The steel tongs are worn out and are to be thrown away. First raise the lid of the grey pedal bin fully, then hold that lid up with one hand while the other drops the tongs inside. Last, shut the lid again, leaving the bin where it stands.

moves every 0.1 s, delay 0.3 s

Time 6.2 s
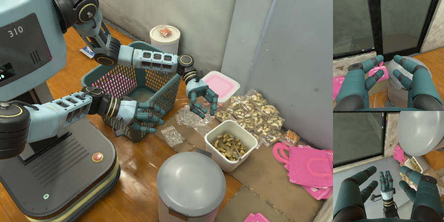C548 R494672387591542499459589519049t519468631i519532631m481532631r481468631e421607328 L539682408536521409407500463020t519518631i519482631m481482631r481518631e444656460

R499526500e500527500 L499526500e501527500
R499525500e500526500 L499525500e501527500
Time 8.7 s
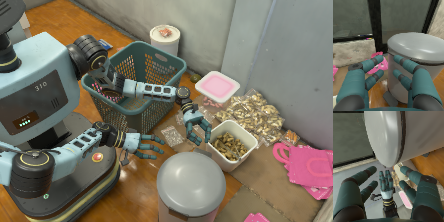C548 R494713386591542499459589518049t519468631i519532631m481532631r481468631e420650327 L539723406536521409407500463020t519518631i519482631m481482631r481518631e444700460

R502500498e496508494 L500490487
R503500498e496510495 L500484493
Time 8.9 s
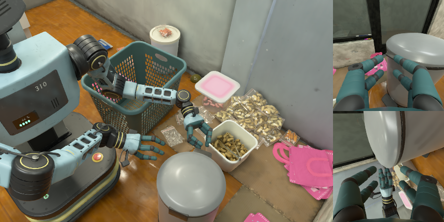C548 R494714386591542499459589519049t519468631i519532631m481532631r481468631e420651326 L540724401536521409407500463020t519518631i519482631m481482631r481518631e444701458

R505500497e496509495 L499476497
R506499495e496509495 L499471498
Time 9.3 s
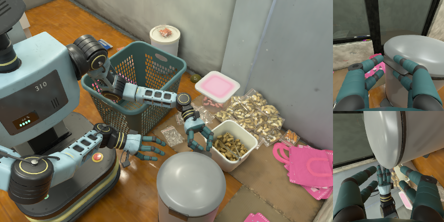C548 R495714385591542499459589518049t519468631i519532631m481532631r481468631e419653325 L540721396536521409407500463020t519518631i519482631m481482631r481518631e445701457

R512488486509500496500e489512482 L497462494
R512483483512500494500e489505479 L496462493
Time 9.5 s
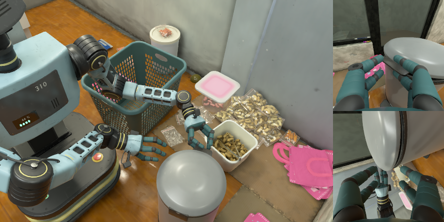C548 R496714385591542499459589518049t519468631i519532631m481532631r481468631e418655324 L540717396536521409407500463020t519518631i519482631m481482631r481518631e444701459

R510479482514500493500 L496464492
R507477482514500493500 L495465491
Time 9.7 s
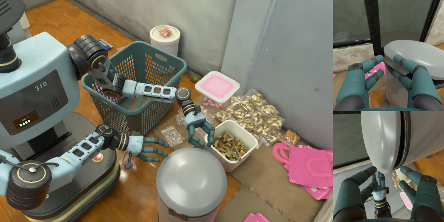C548 R498713383591541500460589520049t519468631i519532631m481532631r481468631e417657322 L540712395536521409407500463020t519518631i519482631m481482631r481518631e445700460

R502476484514500493500 L495467490
R497476485514499494500 L495469493
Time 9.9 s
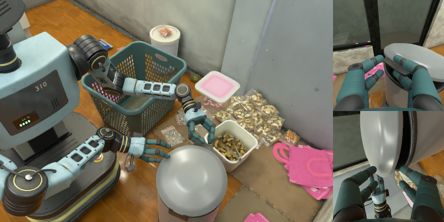C548 R500711381592539502462589526049t519468631i519532631m481532631r481468631e415658318 L539705394536521409407500463020t519518631i519482631m481482631r481518631e445699462

R494477486515499493500 L499474508
R493478485516500493500 L505480526500500500500
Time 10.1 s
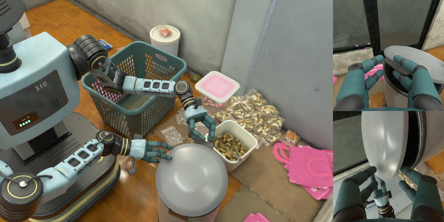C548 R501707378594535505465588533049t519468631i519532631m481532631r481468631e413658315 L539700392537521409407500463020t519518631i519482631m481482631r481518631e446699463

R493478483517500492500 L514492541504499500500
R492478481518500492500i500497500 L523503548509498500500
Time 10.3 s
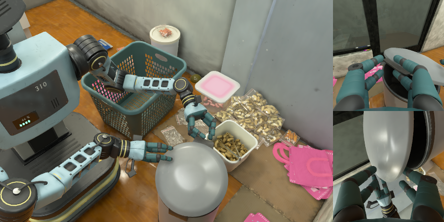C548 R501703375595531508468586540049t519468631i519532631m481532631r481468631e411658311 L538694391536521409407500463020t519518631i519482631m481482631r481518631e446698464

R490479478520500491500i500496500 L530517546515496500500
R489479476521500490500i500495500 L535528542520495500500
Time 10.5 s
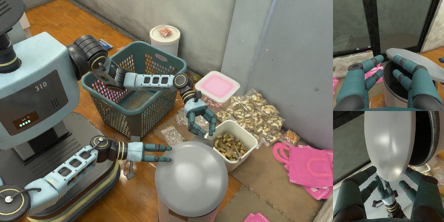C548 R500699373596527511471583548051t519468631i519535631m481532631r481468631e408659307 L538691394536521409407500463020t519518631i519482631m481482631r481518631e447697466

R488480474522500490500 L538536538523494501500
R488481472522500489500i500494499e466518483 L540539536525494501500
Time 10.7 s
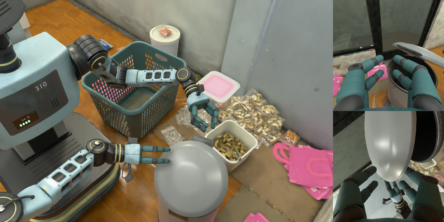C548 R499696370597522513475579556052t519468631i519536631m481532631r481468631e404660303 L541691402537525410407501462020t519518631i519482631m481482631r481518631e449695468

R487484471522500489500i500494499 L540540536525493501500
R487486470522500489500i500494499 L540540536526493500500
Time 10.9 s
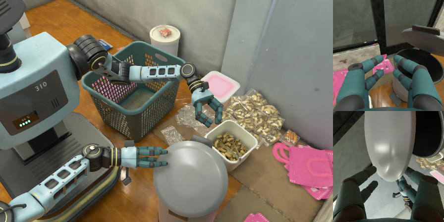C548 R498692366598515515479573565052t519468631i519535631m481532631r481468631e399663299 L547695409539533414408505460020t519518631i519482631m481482631r481518631e452693471

R486489469522500490500i500494499 L540540536526493500500
R486491468522500490500 L540540536526493501500
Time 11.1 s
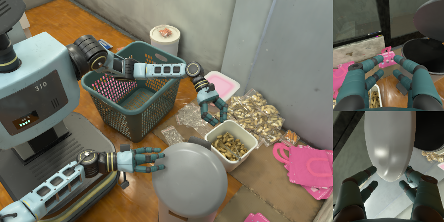C548 R496689362598507517482565574051t519468631i519535631m481532631r481468631e394666296 L554702415541544420409510459020t519518631i519482631m481482631r481518631e457689473

R486493468522500490500 L538539535525493501500
R486496469521500490500 L536537533523494500500
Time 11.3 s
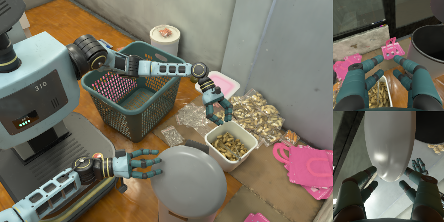C548 R494686357599499517486556582049t519468631i519533631m481532631r481468631e388669294 L561709421543555429411515457020t519518631i519482631m481482631r481518631e462686474

R487498471519500491500 L529530528520495500500
R487500473518500492500t500506500i500499500m500494500r500506500e482508499 L522523521516496500500
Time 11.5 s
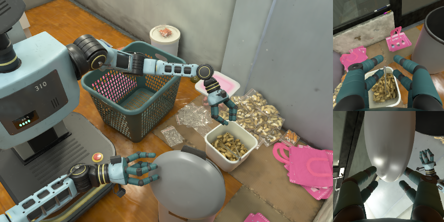C548 R491684352598492517489545588048t519468631i519532631m481532631r481468631e382673293 L567716427545565439412521457020t519518631i519482631m481482631r481518631e467683474

R489501477515500493500t500512500i500501500m500488500r500512500 L513513513
R491501480513500493500t500512500m500488500r500512500
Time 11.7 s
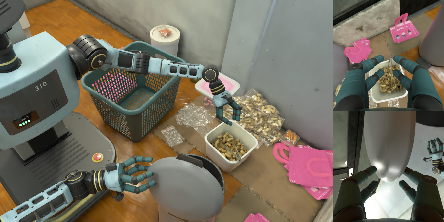C548 R489683347598485515491534593047t519468631i519531631m481532631r481468631e376676292 L574723433547572449413526457020t519518631i519482631m481482631r481518631e472680472

R493501486510500495500t500512500m500488500r500512500
R495501490507500496500t500500499i500497500m500499499r500501499
